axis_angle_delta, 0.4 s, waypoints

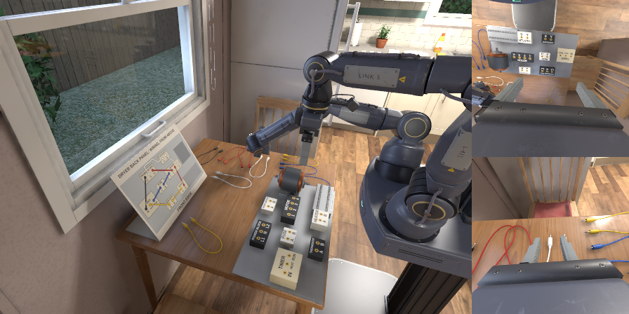R 644 -300 63, 4 -77 -64, -100 -6 1, 40. L 394 209 433, 0 0 -100, 0 100 0, 110. Base. Camera 363 881 837, 28 -78 -56, -94 -35 2

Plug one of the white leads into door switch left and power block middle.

right position: 0.1 -0.2 -0.3; rotation: 0.34 -0.78 0.53 0.4
left position: 0.0 0.0 0.0; rotation: -0.63 -0.78 0.04 0.1
base: 0.0 0.0 0.0
